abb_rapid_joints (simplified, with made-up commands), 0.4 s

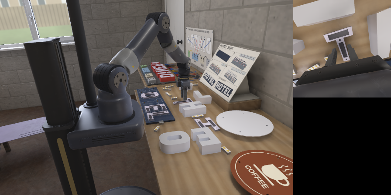R joints -40 64 66 0 49 40, 479 358 41, 0 0 -100, 0 -100 0, 36. Torso joints 565. Base. Camera 114 -775 540, 10 92 -38, 99 -14 -7
MoveAbsJ [-40.4,64.1,66.5,0.2,49.5,40.4], v10, fine, tool0;
g_MoveTo 36.3;
Set_torso [565.2];
Set_base [0.0,0.0,0.0];

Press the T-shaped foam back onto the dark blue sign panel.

MoveAbsJ [-40.4,66.7,65.5,0.2,47.8,40.5], v60, fine, tool0;
Set_base [0.1,-0.1,0.0];
